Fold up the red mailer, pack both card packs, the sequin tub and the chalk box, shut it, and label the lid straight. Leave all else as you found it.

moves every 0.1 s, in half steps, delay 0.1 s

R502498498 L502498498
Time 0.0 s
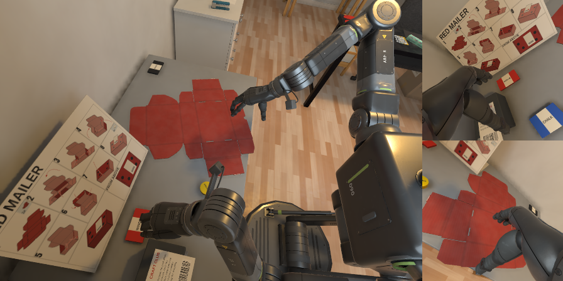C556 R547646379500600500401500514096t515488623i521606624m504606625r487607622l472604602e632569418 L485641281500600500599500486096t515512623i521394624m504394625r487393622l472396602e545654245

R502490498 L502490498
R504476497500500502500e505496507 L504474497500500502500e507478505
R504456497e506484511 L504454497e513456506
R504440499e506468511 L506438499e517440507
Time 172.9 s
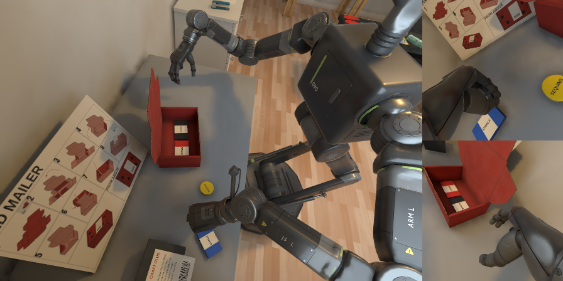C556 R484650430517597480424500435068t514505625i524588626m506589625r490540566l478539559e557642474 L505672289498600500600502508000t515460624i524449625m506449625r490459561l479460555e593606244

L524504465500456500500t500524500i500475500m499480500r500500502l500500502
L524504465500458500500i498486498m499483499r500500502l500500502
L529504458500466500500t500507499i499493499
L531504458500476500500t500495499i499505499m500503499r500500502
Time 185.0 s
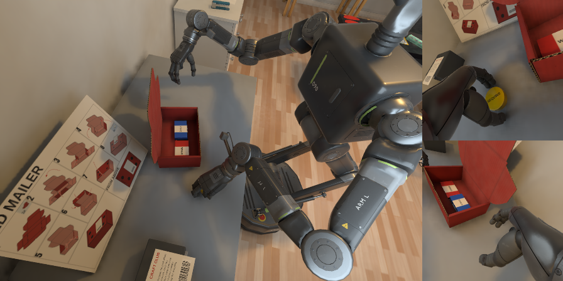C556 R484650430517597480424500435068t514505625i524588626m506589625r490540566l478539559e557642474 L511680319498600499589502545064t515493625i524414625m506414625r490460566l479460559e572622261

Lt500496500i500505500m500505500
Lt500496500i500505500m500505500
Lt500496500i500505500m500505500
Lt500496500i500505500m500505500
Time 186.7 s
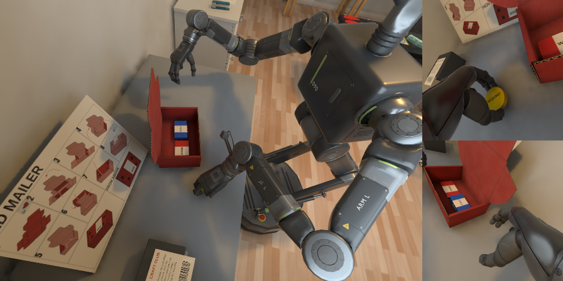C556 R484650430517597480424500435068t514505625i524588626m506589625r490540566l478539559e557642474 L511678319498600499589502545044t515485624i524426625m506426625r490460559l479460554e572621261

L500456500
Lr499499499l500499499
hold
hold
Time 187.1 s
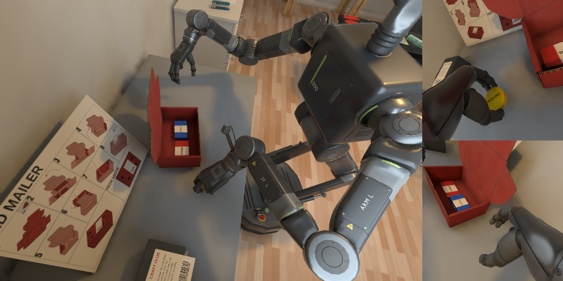C556 R484650430517597480424500435068t514505625i524588626m506589625r490540566l478539559e557642474 L511671319498600499589502545044t515485624i524426625m506426625r490458558l478459553e570617260

hold
hold
hold
L502500502
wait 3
L502454500
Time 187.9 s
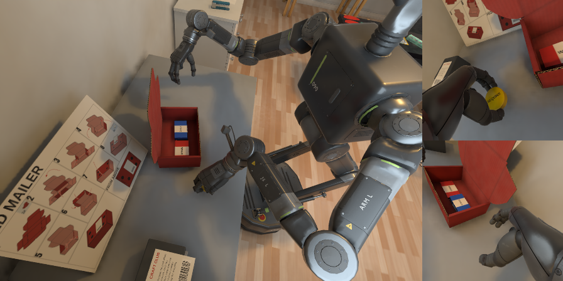C556 R484650430517597480424500435068t514505625i524588626m506589625r490540566l478539559e557642474 L511672319498600499589502545044t515485624i524426625m506426625r490458558l478459553e570618260

L502412500
L497384507500506502500e483448493
L489394518500514500500
L471418544500522500500
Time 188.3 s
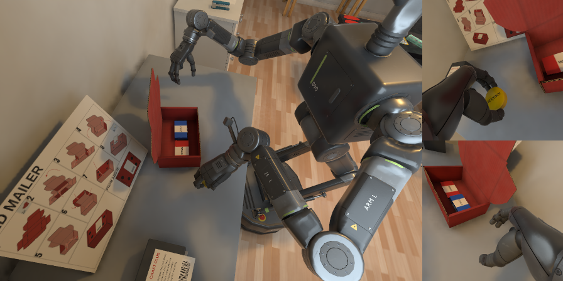C556 R484650430517597480424500435068t514505625i524588626m506589625r490540566l478539559e557642474 L510659320497600499590503544044t515485624i524426625m506426625r490458558l478459553e569612259

L453448569500524498500
L442476587500528498500
L437488594500528500500e438492566
L437496594502528502500e445494566
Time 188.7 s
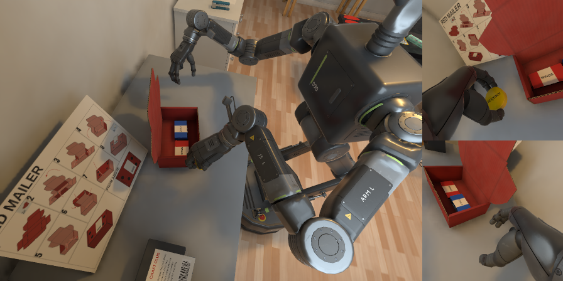C556 R484650430517597480424500435068t514505625i524588626m506589625r490540566l478539559e557642474 L502647331498600499596502529044t515485624i524426625m506426625r490458558l478459553e559608266

L437500592500526502500e449496570
L440512588500522502500e454506575
L443528583500516502500e462512574
L460560560e478528559
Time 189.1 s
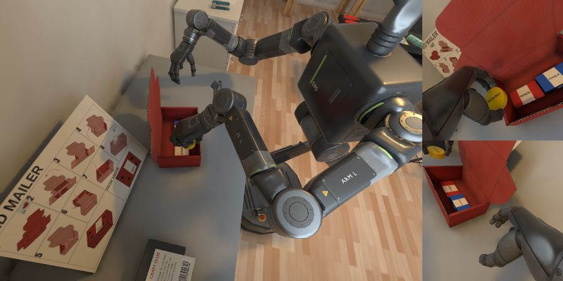C556 R484650431517597480424500435068t514505625i524588626m506589625r490540566l478539559e557642474 L490648350498600499599502512044t515485624i524426625m506426625r490458558l478459553e549607280

L476588535e495544539
L494606511e510554521
L500604500e514552512
L504590497e514544508
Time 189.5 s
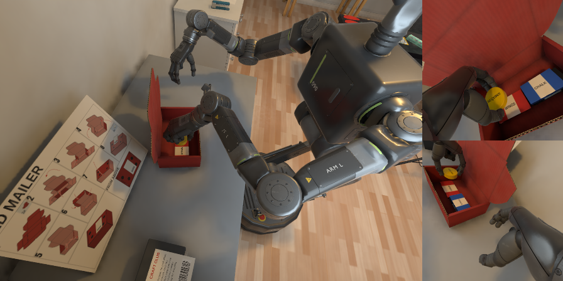C556 R484650431517597480424500435068t514505625i524588626m506589625r490540566l478539559e557642474 L484662359498600500600502509044t515485624i524426625m506426625r490458558l478459553e546614289

L502570498t501494500i499503500m500503500e511534506
L502538498t500498500i500501500m500501500
Lt500501500i500499500m500499500
Lt500501500i500499500m500498500
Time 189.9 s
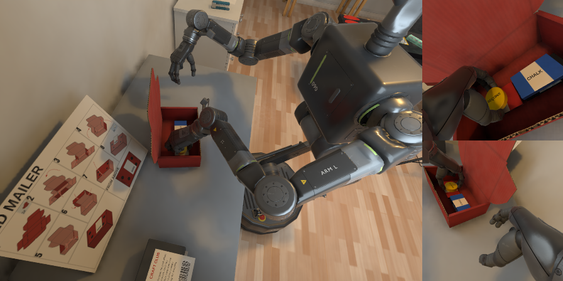C556 R484650431517597480424500435068t514505625i524588626m506589625r490540566l478539559e557642474 L484677358498600500600502509045t515486625i524425626m506425626r490458558l478459553e549620291

L502498500t500502500i500498500m500498500
Lt500502500i500497500m500497500
Lt500505500i500493500m500493500r500500501l500500501
Lt500507500i500491500m500491500r500501504
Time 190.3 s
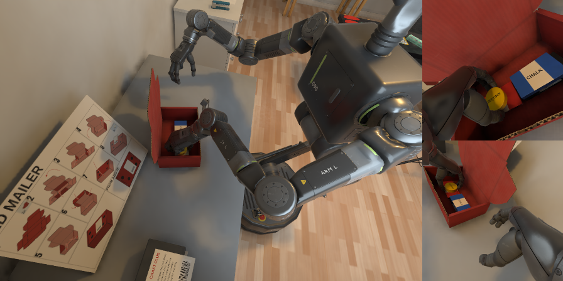C556 R484650431517597480424500435068t514505625i524588626m506589625r490540566l478539559e557642474 L484677358498600500600502509050t515487625i524423626m506423626r490458558l478459553e549621291

Lt500504500l501503503
Lr500500504l501502503
Lr500499503l501501503
Lr500500502l500500502
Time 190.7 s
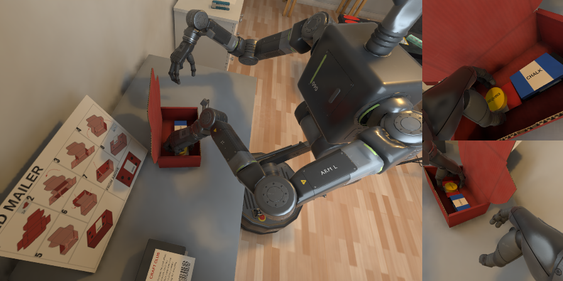C556 R484650431517597480424500435068t514505625i524588626m506589625r490540566l478539559e557642474 L484677358498600500600502509063t515493625i524414626m506414626r490459562l479461556e549621291

Lr500500502l500500502
Ll500500502
Lr500500502
Ll500500501
Lr500501501
R497496496 L502494498t500503500i500497500m500497500
R468496491498508500500 L502472498t500509500i500491500m500491500
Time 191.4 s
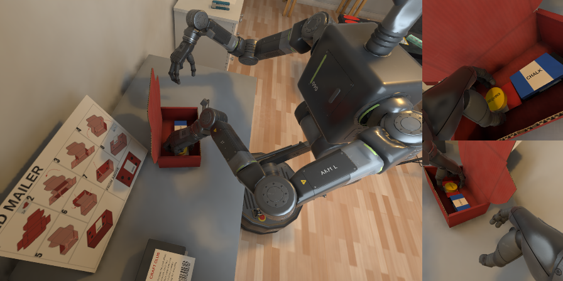C556 R484650431517597480424500435068t514505625i524588626m506589625r490540566l478539559e557642474 L484677358498600500600502509064t515493625i524414626m506414626r490460566l478461559e549621291

R438494482494518499500 L502452498500502500500t500514500i500487500m500486500
R432492481489528496500 L500458500500514500500t500512499m500487499
R445494485487536494500i500498500m501497501 L502484502500526498500t500507499
R458494491487540496500t501503500i500497500m501496501 L503500504500534498500i500497500
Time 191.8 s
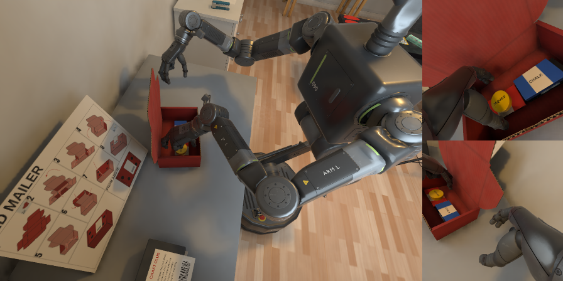C556 R473649428516595474416499445068t514505625i524588626m506589625r490540566l478539559e552640470 L484671359498600500600502504092t515507624i524401626m506399625r490460566l478461559e548618290

R464494490487542496500 L503500506500536498500
R465494488487540496500t500499500i500500499m500499500 L501500504500536500500e503486483
R466496480487540494500t500505500i500497500m500496499r500500499 L501502504502536500500
R472496466487540494500t500500499i501500500m500500499r499500500 L501502504502538498500
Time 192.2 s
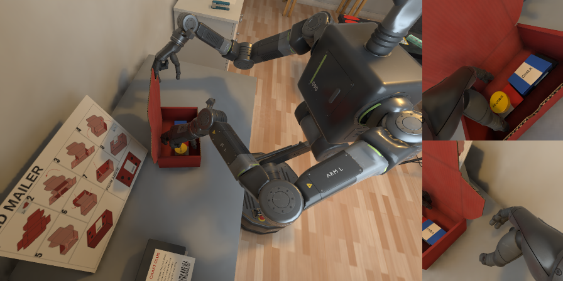C556 R465648425511592461405498470064t515507625i524586625m507586626r490540566l478539559e550642466 L484671360499600500598501480096t515509624i524398626m506398625r490460566l478461559e549616286

R485498450487538496500t500503500i500498501m500498500 L501502504502534498500
R502496439491524497500t500499500i500501500m500502500 L500498500500522500500
R516496438t500499500
R515494459500502500500r501500500
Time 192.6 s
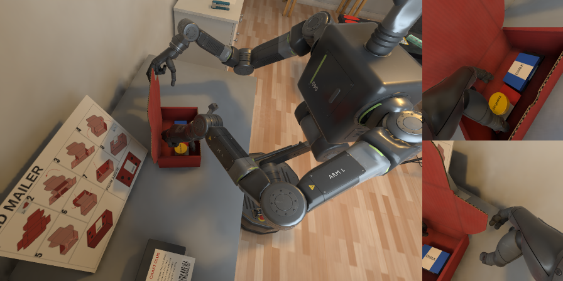C556 R463648416505588453400500491060t515509625i524585626m507585625r489540566l478539559e550645459 L484672360500600500592500461096t515509624i524398626m506398625r490460566l478461559e549614284

R509498480
hold
hold
hold
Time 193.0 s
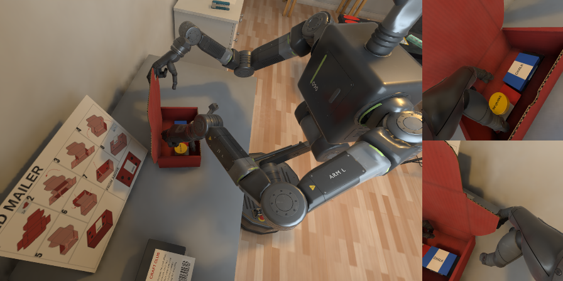C556 R464648412504588453400500491062t515508624i524585625m507586625r490540566l478539559e550646457 L484672360500600500592500461096t515509624i524398626m506398625r490460566l478461559e549614284

hold
hold
hold
R504496497
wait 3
L504524499500502500500
R506498501 L504550497
R536500506 L504560497
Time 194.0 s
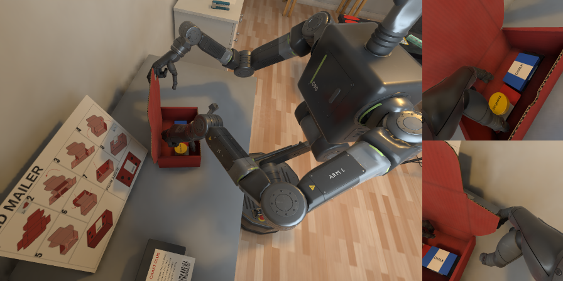C556 R464648412504588453400500491062t515508624i524585625m507586625r490540566l478539559e550646457 L484673360500600500592500461096t515509624i524398626m506397625r490460566l478461559e549615284

R566500509e545530516 L502546498
R586502495501502504500 L502524500
R583504475499504508500 L506520497m500499501
R570508447499508516500i500497500
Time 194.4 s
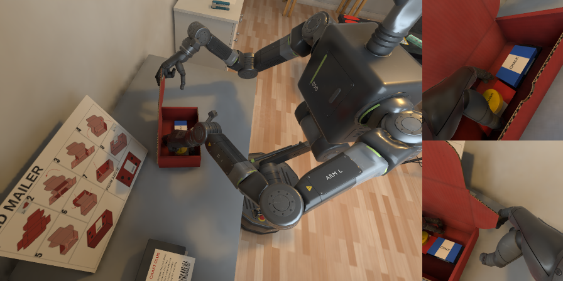C556 R474648413503588453400499492064t515508624i524588625m507586625r490540566l478539559e557651459 L483680361498600501592502461096t514509624i524398626m506399624r490460566l478461559e551619286

R552508428496512525500i500496500 Lt501498501m501498502
R530506414496516533500i501495500 L505518495i500499500
R507506410496518535500i501495500 Lm501497502
R483506416496518537500 Lm501496502
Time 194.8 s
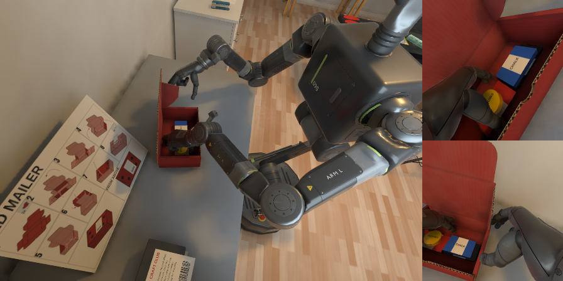C556 R484650400482586453402481502063t515508624i523586625m507586625r490540566l478539559e572662451 L483680361497600501592503461096t514509624i524398625m506400625r490460566l478461559e551619286

R465508425496518535500e526522439 Lt502498501
R451512438498516533500e504508467
R443510453499512527500i501501500e482496489 Lm501496501
R448508470499506516500e475492496
